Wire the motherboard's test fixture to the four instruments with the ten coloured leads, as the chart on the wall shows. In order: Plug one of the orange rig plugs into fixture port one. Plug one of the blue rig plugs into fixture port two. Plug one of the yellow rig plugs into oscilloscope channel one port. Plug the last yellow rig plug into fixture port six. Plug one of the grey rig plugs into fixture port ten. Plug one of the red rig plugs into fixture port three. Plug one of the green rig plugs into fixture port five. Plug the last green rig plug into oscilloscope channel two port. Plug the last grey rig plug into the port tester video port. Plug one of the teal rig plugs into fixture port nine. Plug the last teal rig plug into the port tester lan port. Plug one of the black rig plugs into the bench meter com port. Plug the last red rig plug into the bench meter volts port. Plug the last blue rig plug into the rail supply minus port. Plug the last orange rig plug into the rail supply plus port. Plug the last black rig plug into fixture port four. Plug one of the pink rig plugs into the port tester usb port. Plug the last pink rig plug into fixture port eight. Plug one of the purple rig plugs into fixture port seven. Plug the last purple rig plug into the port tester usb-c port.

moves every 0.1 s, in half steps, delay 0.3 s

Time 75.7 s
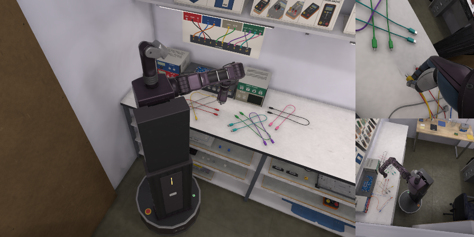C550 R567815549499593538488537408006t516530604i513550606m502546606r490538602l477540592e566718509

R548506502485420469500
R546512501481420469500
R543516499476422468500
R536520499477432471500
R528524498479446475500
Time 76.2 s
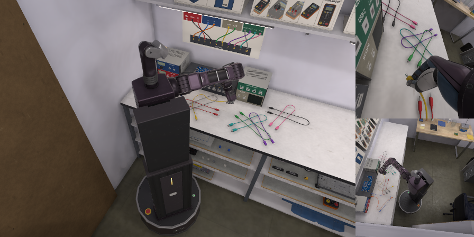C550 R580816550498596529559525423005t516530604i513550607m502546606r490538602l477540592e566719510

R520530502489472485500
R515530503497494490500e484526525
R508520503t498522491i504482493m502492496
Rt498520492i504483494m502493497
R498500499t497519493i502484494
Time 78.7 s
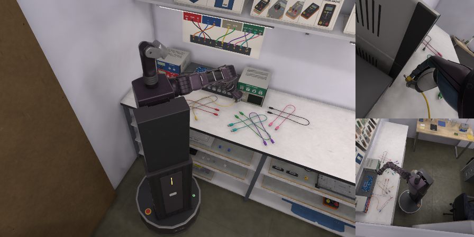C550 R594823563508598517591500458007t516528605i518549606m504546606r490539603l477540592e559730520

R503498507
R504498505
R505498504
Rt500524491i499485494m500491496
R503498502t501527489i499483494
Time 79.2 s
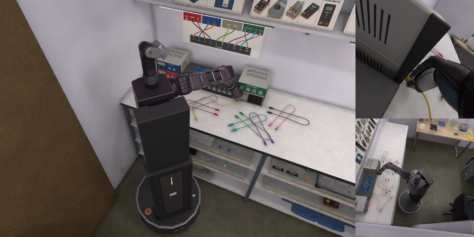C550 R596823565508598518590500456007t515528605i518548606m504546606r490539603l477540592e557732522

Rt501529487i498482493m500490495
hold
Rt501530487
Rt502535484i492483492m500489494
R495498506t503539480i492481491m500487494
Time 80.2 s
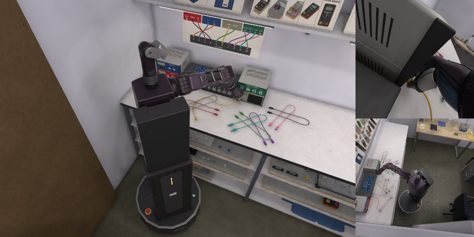C550 R597823566509598517590500456007t513527605i518547607m501545606r489540603l477540592e557733522

R507502515
R507502515
hold
hold
hold
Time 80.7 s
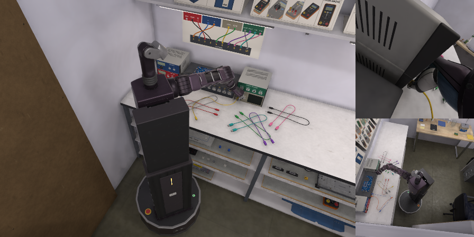C550 R597823566508598517590500457007t511527605i518547606m500545606r489539602l477540592e556734523

hold
R498500503t506536482i498480491m504489494r502497498l499502500
R496498499t503519493i500494497m503499498r500507500l497510501
R495498496t501497499i500511500m501513500r500517500l498520501
R495498496t500488499i500516499m500513499r500519500l501523500
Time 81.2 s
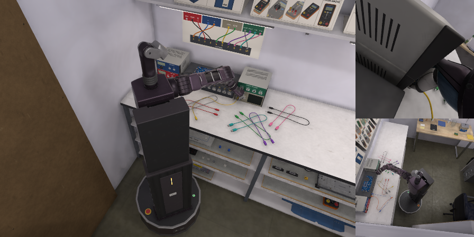C550 R598823567508598517590500457007t511527605i518547606m500546606r489539603l477540592e555735524

R495494494t500485499i500516498m500515498r501515500
R494490491i499510499m501509499r501509499l502506499
R494480488t500496500i499503500r500506499l501502499
R492472487m500501500
R487466481501498506500r500502500
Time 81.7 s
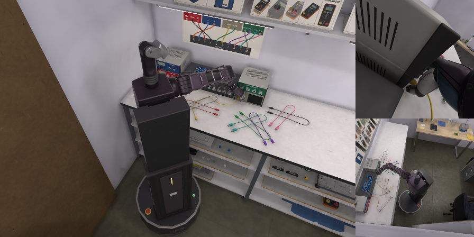C550 R597823567509598518590500457033t512516604i518563605m503561605r489560603l476564592e557733523

R481462471503500512500l500501500
R474458471514510522500
R469456478524526528500
R465462490533546533500
R467470498536562536500
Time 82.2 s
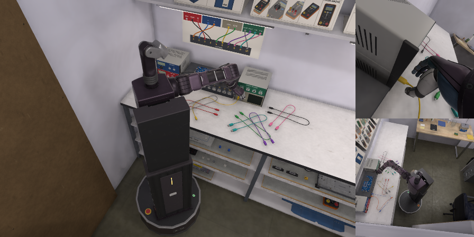C550 R594816562504598519590505456037t512515604i517564606m503564605r489564602l477566592e562726517

R466478505536572536500
R465482507535576537500
R464486506530576537500
R464488506527576537500
R462488505522578538500
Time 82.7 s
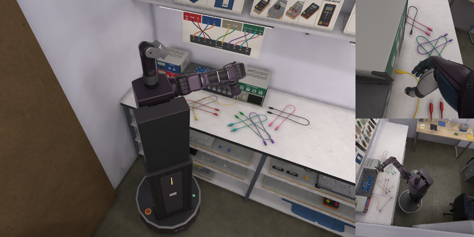C550 R586808561494588548556542429037t512515604i517564606m503564605r490564602l477566592e567717507

R459490505518578540500
R459490505514578542500
R459490502509578541500
R458492499507578542500
R457492498502576541500
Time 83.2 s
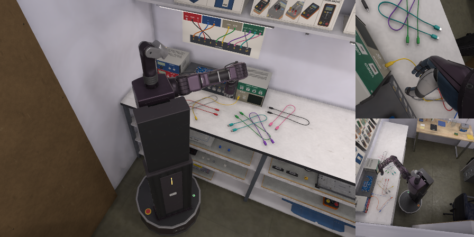C550 R579805563505576564495565424037t512515604i517564606m503564605r490564602l477566592e568713504

R456492495498576543500e505500486
R457492494494576545500e505500486
R457492491492576546500e505502486
R455492490489574546500
R457494488484572545500
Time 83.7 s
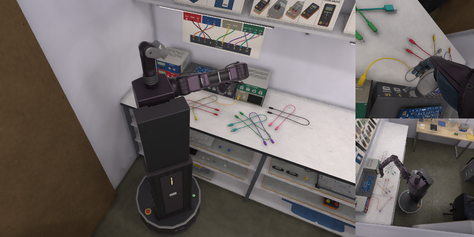C550 R569803563521579558425551458037t512515604i517564606m503564605r490564602l477566592e569712501

R459494485482570546500
R463494486481562540500
R469494488483550534500
R475496487487534525500
R479496488493520517500
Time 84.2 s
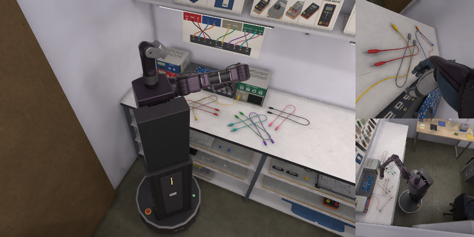C550 R559802560519591537402518506037t512515604i517564606m503564605r490564602l477566592e570711498

R486498492497508508500
hold
hold
R497498500500500500500
hold
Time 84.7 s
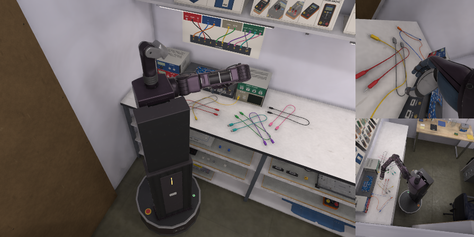C550 R554802557508597524406500533037t512515604i517564606m503564605r490564602l477566592e570711496

R500498497498506499500t500504499i500497499r500497500l500497500
R503498492495514494500t501515498i500492499m500497500
R507502487491528489500t501505500i500497500m500499500r500497500
R509508481486544482500t501515497i500492499m500495499
R507512483487546481500t500494501i500502500m500498500
R504510488492536484500
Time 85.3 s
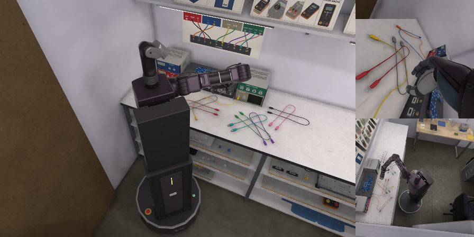C550 R554802556512597521408503539026t513522603i517559605m503563605r490562602l477563592e570710495

R500508493495526489500
R502508494495522489500
R502508494495520489500
R501508491495520489500
R500508493497520490500
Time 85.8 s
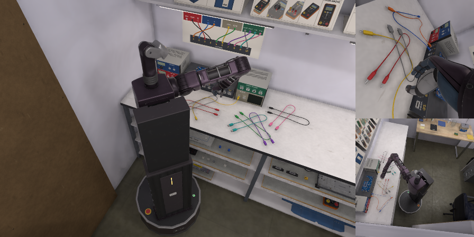C550 R557804552528596507425518564029t513519604i517560605m503560605r490561602l477563592e569702500

R500512490498522486500
R502520487498524479500
R505530484498526469500e469512564
R507534480497528466500e479532546
R510534480502536474500e501544513
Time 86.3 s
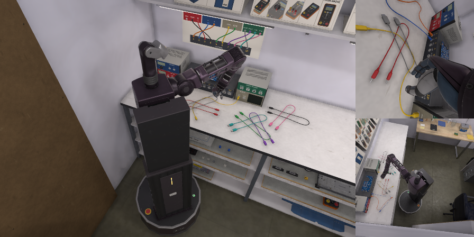C550 R558806550538592498440526576030t513518604i517560605m503560605r490561602l477563592e563697512

R510528483512546494500
R509518487521556515500
R507508493528562533500
R505502496532564541500
R502500497538564540500
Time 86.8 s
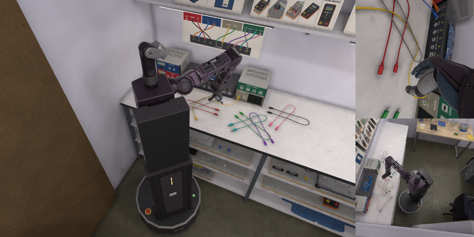C550 R561814546550585486471531591030t513518604i517560605m503560605r490561602l477563592e561703519

R504502495541564535500
R502504494543564526500
R503514492533558516500
R503530492514542501500
R502542494497524493500
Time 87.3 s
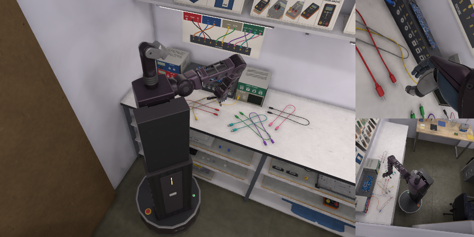C550 R561815545516599497519500598030t513518604i517560605m503560605r490561602l477563592e565707511

R500544497493512493500
R500532497494504495500
R498514499
hold
hold
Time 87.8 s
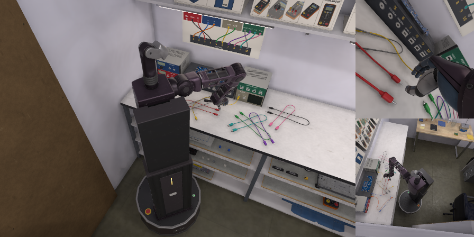C550 R562823544515599501545492589030t513518604i517560605m503560605r490561602l477563592e567719508

hold
R486510505t500505500i500496500m500496500r500495500l500495500
R475520511
R471528513m500496500r500495500l500495500
R475532511t500504500i500496500m500496500r500495500l500495500
R483530507t500504500m500496500r500495500l500495500
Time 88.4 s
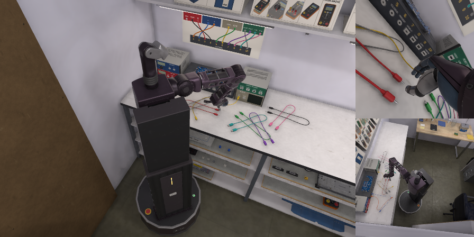C550 R562824544516599500545493589030t513518604i517560605m503560605r490561602l477563592e567722507

R490524503i500496500m500496500r500495500l500495500
R496514502t499504500i500496500m500496500r500495500l500494500
R497508500t499504500i500496500m500496500r500495500l500494500
Rt500504500i500496500m500496500r500495500l500494500
Rt500505500i500496500m500496500r500495500l500494500
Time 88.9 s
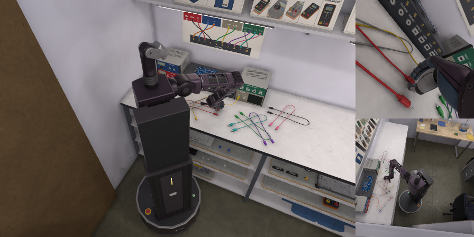C550 R557832546516599500545493589015t513526604i517553605m503553605r490552602l477554592e566732506

Rt501501500i500499500m500500501r500497500l500497500
Rt502510497i500496499m500498499r500499500l501500500
Rt503520492i500492496m500496497
Rt504526488i499488495m500494496
Rt503524489
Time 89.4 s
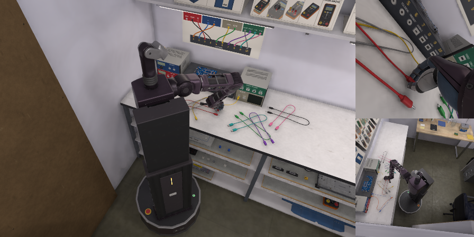C550 R556832546516599500545493589010t512527605i518549605m503549606r489545602l476545592e566732506

Rt503523490i499487495m501492497
Rt503522491
R500500500
R498484499
R496462495
R488436479500504500500t502516494i500489496m500493497
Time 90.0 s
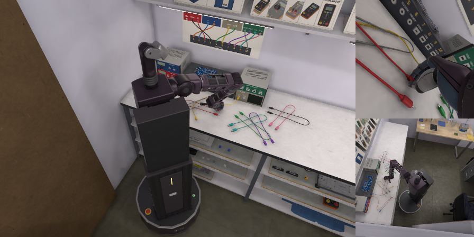C550 R557833546516599500545493589007t512531604i517550605m503550605r489545602l477546592e566732505

R479428458500508500500t501514495
R465454425500514500500t502517494i500488496
R456492401500518500500t502520491i499487495m500492496
R458534405500518500500t503523490i499487495m500492496
R468558432500514500500
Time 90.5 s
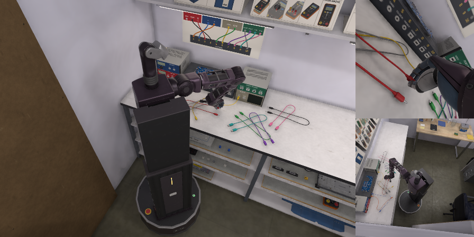C550 R555823543516599500547493588007t512530604i518550605m503550605r489545602l477546592e567722507

R481562461t502520492i499488495e493574465
R490550483t501515494i499490496m501494497
R496530495t502516493
Rt501515494
R497502500t502517493
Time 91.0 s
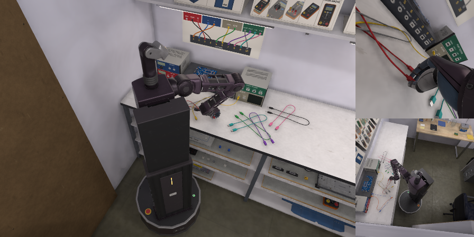C550 R547829525516599498557492582007t512530604i518549605m503549605r489545602l477546592e566734502

Rt502519492i499489495m500493497
Rt503521491i499487495m500492497
R499500502t503522491
hold
hold
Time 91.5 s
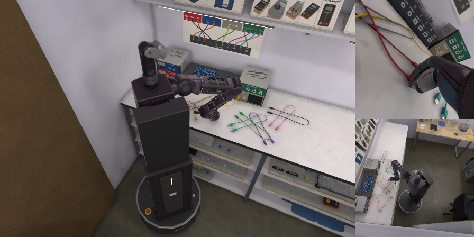C550 R546833524516599498557493582007t512530604i517549605m503550605r489545602l477546592e566737500

hold
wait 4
Rt502517494i500489496m501493497
Rt500506498i500496499m500498499
Rt500499500i500501500m500501500r500501500l500501500
Rt500497500i500503500m500503500r500504500l500504500
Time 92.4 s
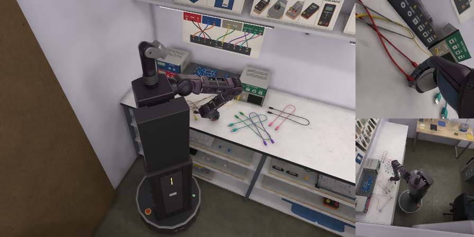C550 R546833524516599498557493582007t512530604i516550605m503549605r489545602l477546592e566737500

Rt500495500i500505500m500505500r500506500l500506500
Rt501488500i500511499m500511499r500513500l500514500
Rt501486500i501509500m500509500
Rt501486500i501505500m500505500r500509500l500509500
Rt501489500r500505500
Rt501492501m501500500l500502500
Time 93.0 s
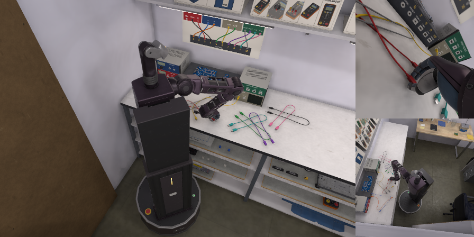C550 R546833524516599498557493582021t512524604i516558605m503558605r489554602l477556592e566737500

hold
Rt501496501
Rt501497501
R497502498
Rt501498501
R498498499
R498492499t502498501
R498476499t501499501
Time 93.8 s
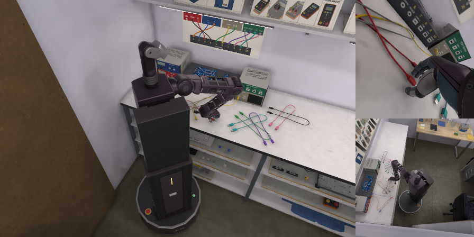C550 R546832524516599498557493582033t512516604i517561605m504561605r489561602l477563592e566737501

R497458500t500503500
R497440500t499504499
R497430500
R497434500
R497446500
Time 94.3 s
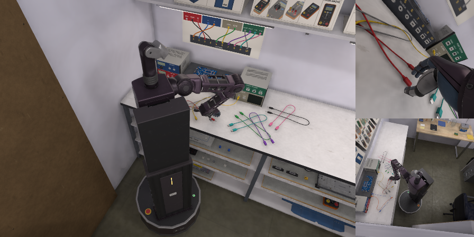C550 R546827524515599498557493582033t513515605i517561605m504561605r489561602l477563592e566733502

R499468502
hold
R498498499
hold
hold
